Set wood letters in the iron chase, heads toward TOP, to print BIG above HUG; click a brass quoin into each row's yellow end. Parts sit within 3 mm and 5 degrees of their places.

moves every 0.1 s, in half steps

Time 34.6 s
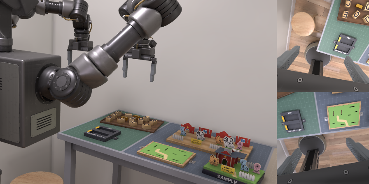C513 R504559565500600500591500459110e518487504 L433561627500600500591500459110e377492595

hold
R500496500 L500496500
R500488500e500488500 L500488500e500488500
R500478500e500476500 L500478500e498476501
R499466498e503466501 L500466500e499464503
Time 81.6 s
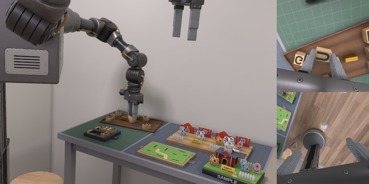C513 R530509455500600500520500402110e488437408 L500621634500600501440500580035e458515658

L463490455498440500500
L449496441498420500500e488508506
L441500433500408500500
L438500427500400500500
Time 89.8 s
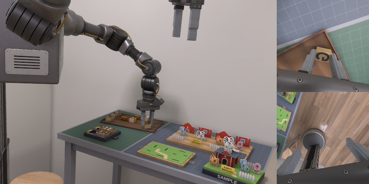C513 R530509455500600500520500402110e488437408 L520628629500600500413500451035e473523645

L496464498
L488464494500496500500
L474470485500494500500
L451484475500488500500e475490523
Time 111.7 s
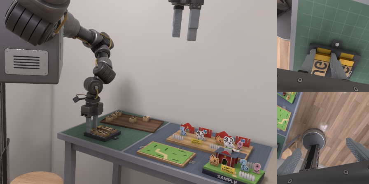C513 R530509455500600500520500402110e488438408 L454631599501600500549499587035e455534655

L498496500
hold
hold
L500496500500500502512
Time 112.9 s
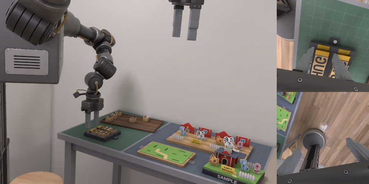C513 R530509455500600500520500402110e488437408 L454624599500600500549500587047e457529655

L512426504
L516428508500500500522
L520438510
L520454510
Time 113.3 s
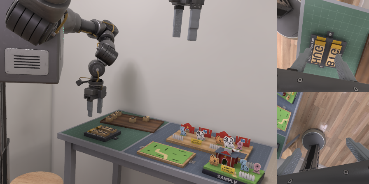C513 R530509455500600500520500402110e488437408 L458609600501600500549500587067e460517657

L520470508
L514484506
L510494504
L506500502
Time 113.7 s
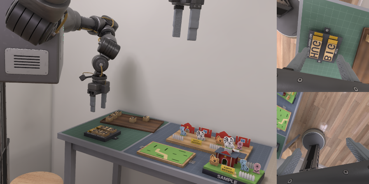C513 R530509455500600500520500402110e488437408 L461605602500600500549500587069e459512658

hold
hold
hold
hold
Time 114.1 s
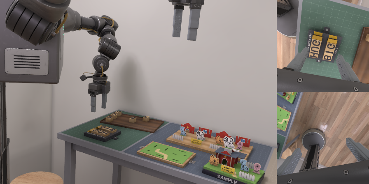C513 R530509455500600500520500402110e488437408 L461605602500600500549500587069e459512658

hold
hold
hold
hold
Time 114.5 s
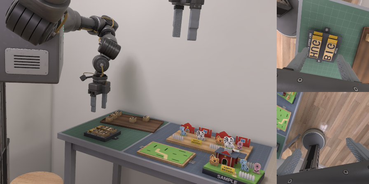C513 R530509455500600500520500402110e488437408 L461605602500600500549500587069e459512658

done
